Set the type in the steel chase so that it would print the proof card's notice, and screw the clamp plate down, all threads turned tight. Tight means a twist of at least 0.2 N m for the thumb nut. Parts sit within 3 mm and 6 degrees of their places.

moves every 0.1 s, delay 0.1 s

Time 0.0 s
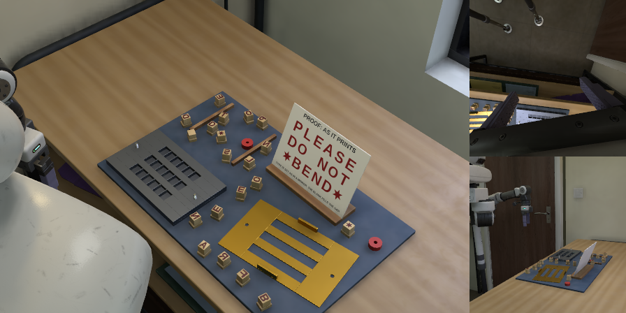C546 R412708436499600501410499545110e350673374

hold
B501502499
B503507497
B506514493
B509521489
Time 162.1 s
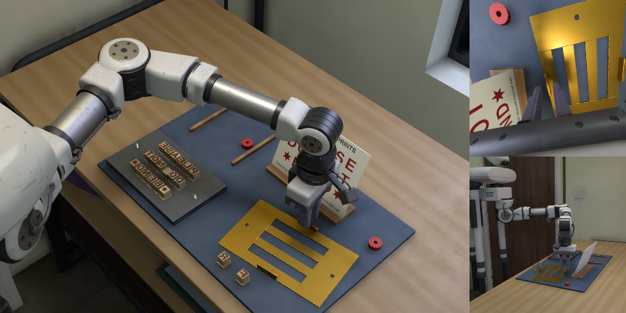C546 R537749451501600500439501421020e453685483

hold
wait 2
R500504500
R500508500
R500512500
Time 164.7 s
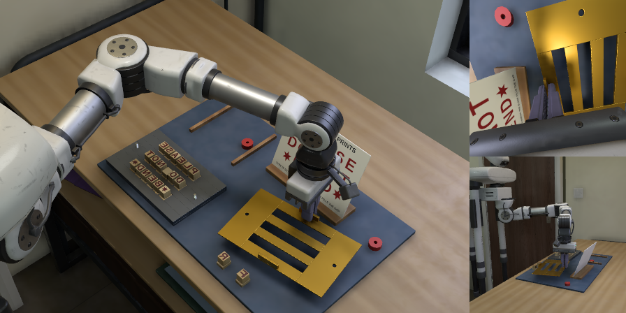C546 R537743451501600501439501421005e452681484

R473499521500502501500e470504512
R463500528500503501500e460503514
R457499532500504500500e452500514
R456499533499504500500
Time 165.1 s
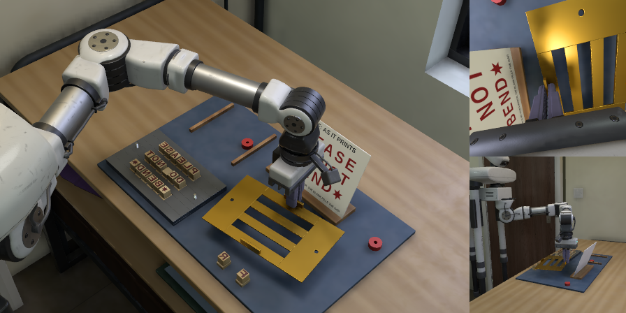C546 R526743460501600501436501423005e437682489

R456499534499504501500
R455500534500503501500
R455500534500503501500
R455499533500504500500
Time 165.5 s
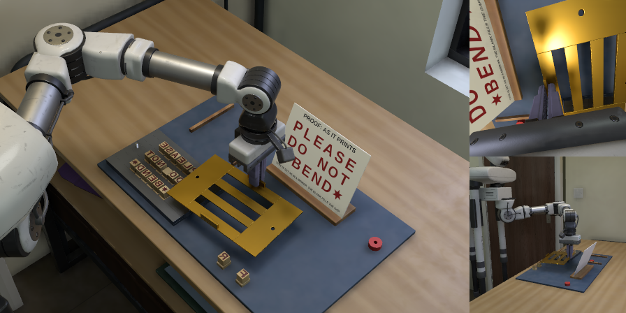C546 R510743472501600501432501426005e422682491

R456499534499504501500
R456499533500504501500
R456500533500503501500
R458500531500503500500
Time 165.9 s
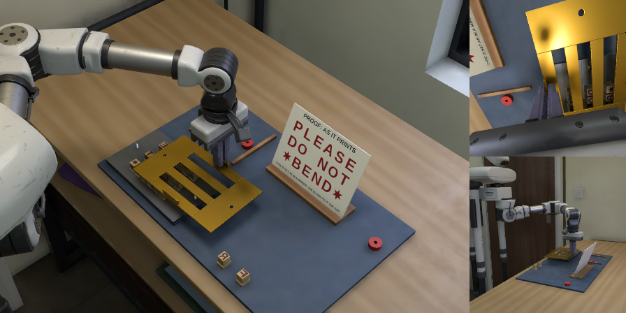C546 R490743487501600501428501431005e397681490

R467500525
R478500517500502501500
R489502508500501501500
R496504503
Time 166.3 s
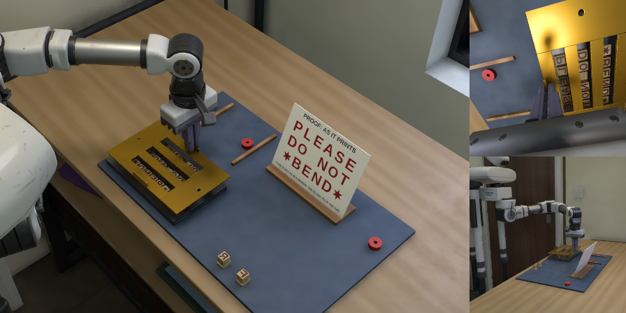C546 R479743496501600501426501433005e388682488

R500504500
hold
hold
hold
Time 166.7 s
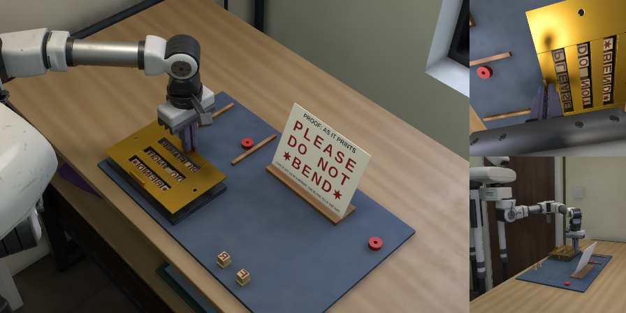C546 R478745497501600501426501433005e388682487

hold
R500501500
R500504500499500501500
R500506500
R500504499
hold
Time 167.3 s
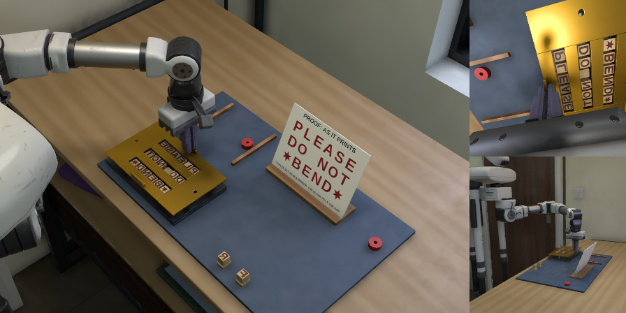C546 R478746497500600501426500433005e388683488

hold
R499500500500500500500
hold
hold
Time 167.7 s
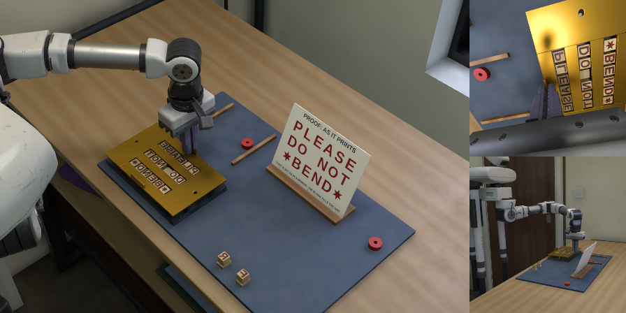C546 R478747497500600501426501433005e388683488

R500501500
R500503500
R500504500
R500503500
hold
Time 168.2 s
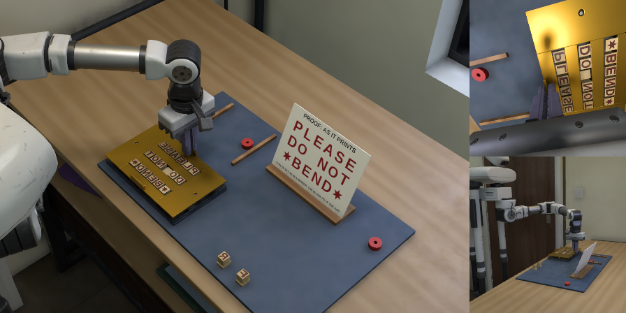C546 R478748497500600501426501433005e388684488

hold
hold
R500502500
R500504500
R500505499
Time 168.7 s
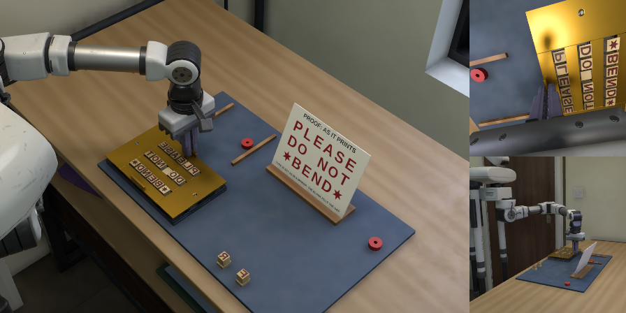C546 R478749497500600501426501433005e388684488

R500504499
hold
R500501500
hold
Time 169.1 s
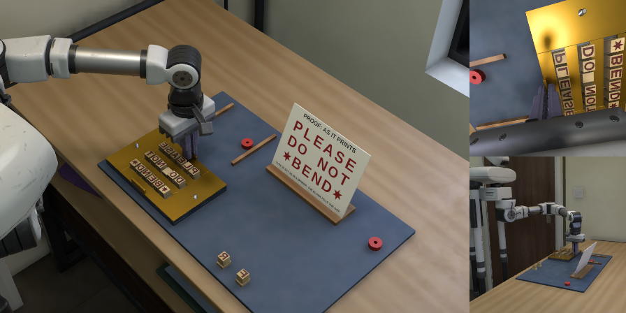C546 R478751496500600501426501433005e388685488

hold
R500499500
R500499500500500500510
R500499500500500500509
hold
R499499500
hold
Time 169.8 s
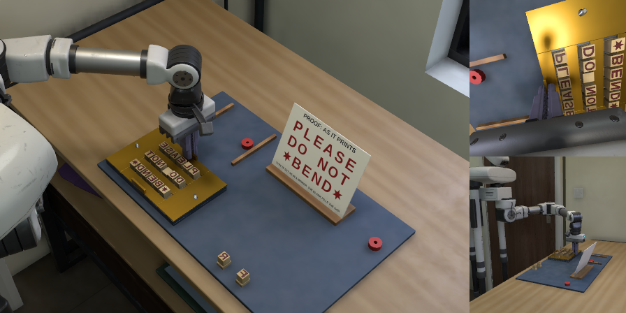C546 R478751497500600501426501433005e388685488

hold
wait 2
R500488500e500499500
R502478499500500500524e501494500
R509480495500498499500e506492501
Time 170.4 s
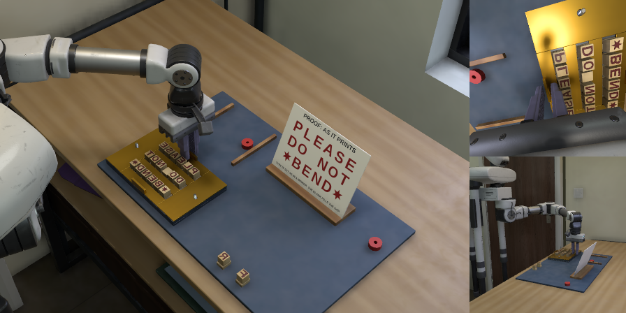C546 R478749497500600501426500433014e388685488

R519493488500495500500
R536499478500490500500
R549500470500487500500
R557500465500485500500
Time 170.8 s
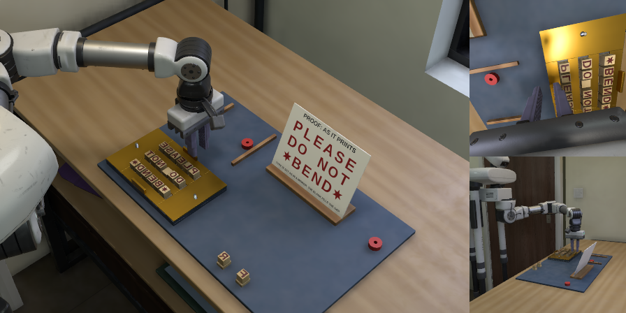C546 R488744490500600501432501426036e400682490

R559500464500484500500
R560500464500484500500
R559500464500484500500
R559500464500483500500e562504493
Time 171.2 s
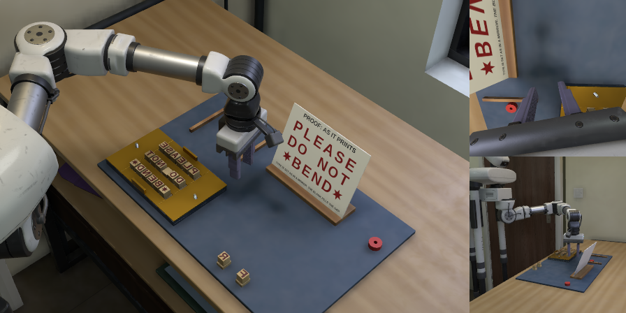C546 R511744476500600501450501414038e425681491

R559500463500483499500
R559500463500484499500
R559500464500485499500
R559500464500488500500
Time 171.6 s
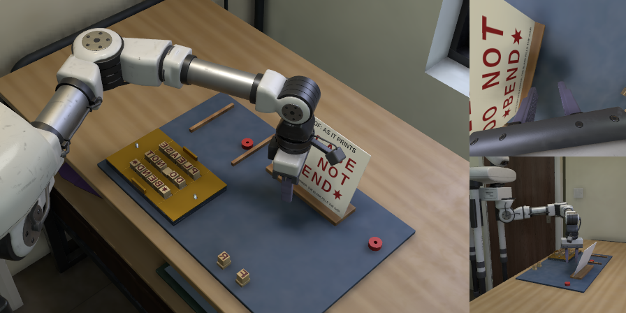C546 R535744461500600500471500404038e451682484

R559500464500492500500
R559502464
R556504467
R544511474
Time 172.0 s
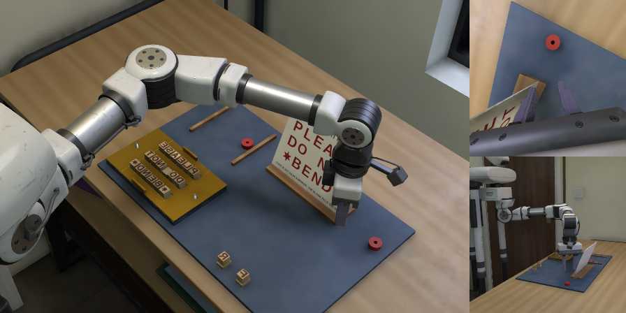C546 R558744446500600500480500402038e474684470

R529516483
R514516492
R505510498
hold
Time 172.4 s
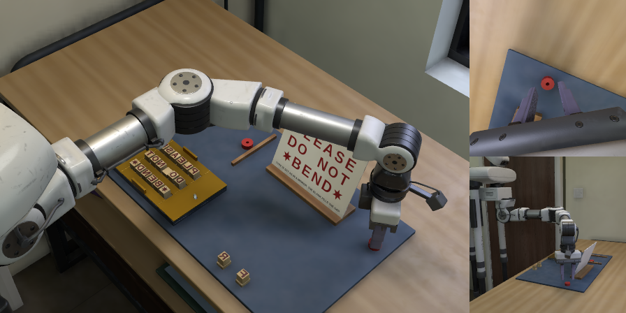C546 R569750440500600500480500402038e481687463

R500501501
hold
hold
R499506500500498500500
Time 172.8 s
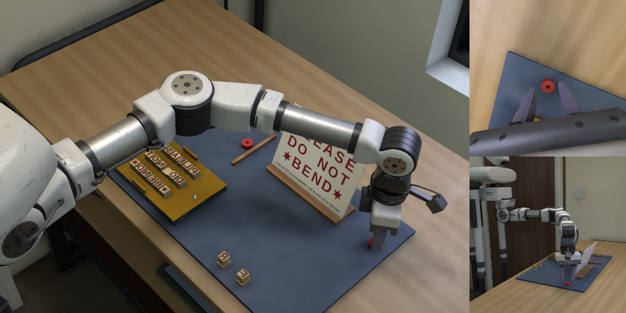C546 R569750440501600500480500402038e481687463

R499511500500497500500
R499512500
R500508500
hold
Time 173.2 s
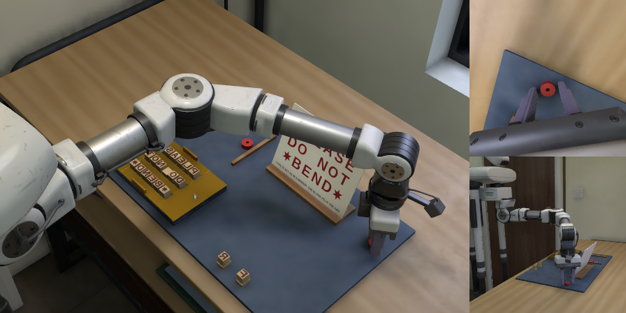C546 R569754440501600500483500402038e481689463

hold
hold
R500500500500500500463
hold
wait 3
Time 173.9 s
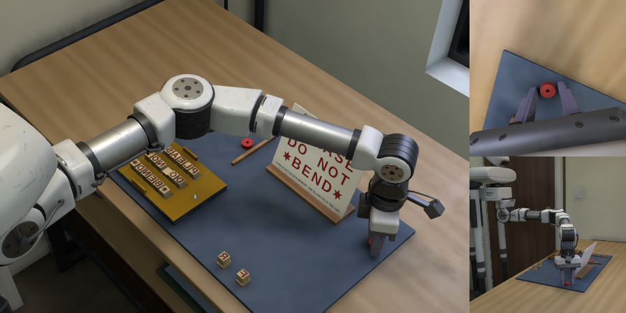C546 R569754440501600500483500402029e481689463

hold
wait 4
R500489500
R499479501500498500500
R491471503500491500500
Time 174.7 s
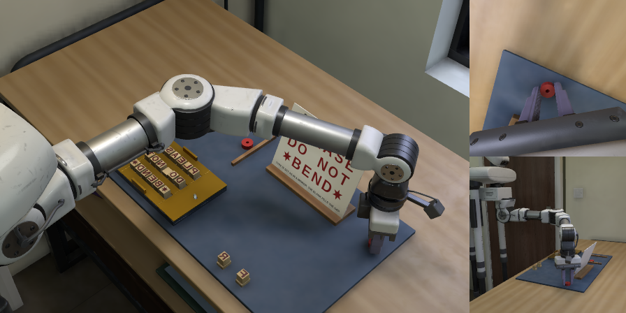C546 R568753440501600500482500402025e481688463

R479474506500482500500
R461483512500467500500
R447493517500454500500
R438499520500446501500
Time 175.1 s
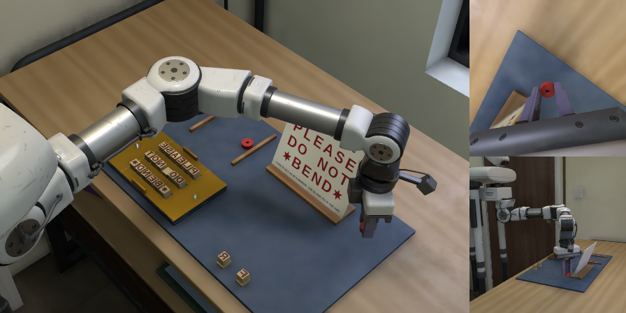C546 R558743443501600500515500401025e469681474

R435500520499444501500e442494534
R434501519499443501500e439495530
R434500520499443501500e438495525
R434500520500443501500
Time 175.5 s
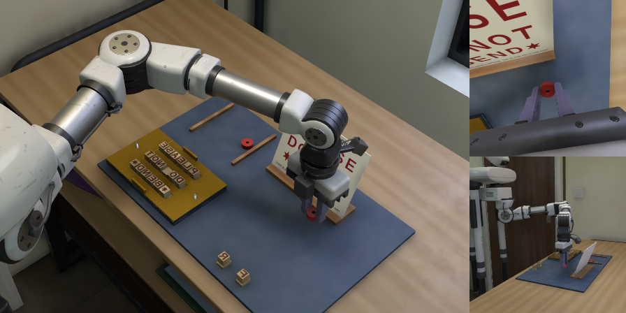C546 R532744451502600500580499439025e445679486

R434500520500442501500
R434501520500442501500
R434500520499443501500
R435500519499444501500
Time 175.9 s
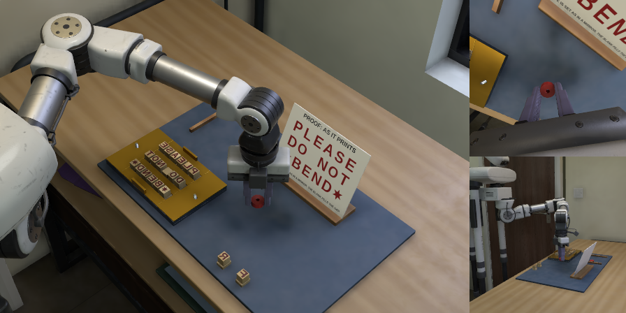C546 R510744458501600501600499504025e425675490

R439500518499447501500e434491494
R452500515500458501500e446495493
R468501511500471500500
R484503505500485500500
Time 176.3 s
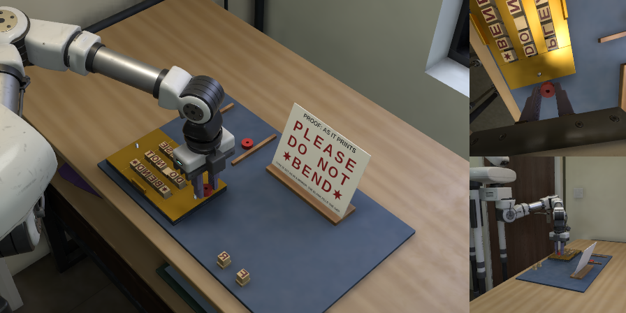C546 R484744466501600501570499571025e396672488

R494506502500494501500
R500507500
R501506500
R501504500
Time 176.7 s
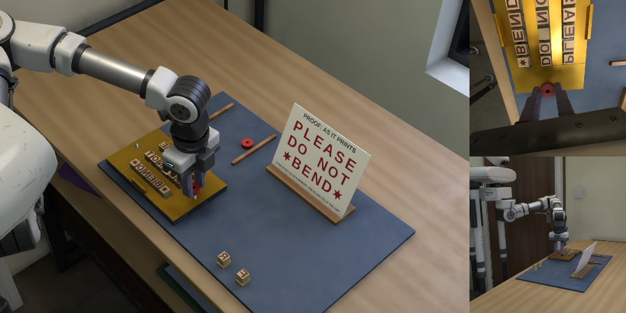C546 R482746467500600501564499577025e395672488

hold
hold
hold
R500501500
R500503501
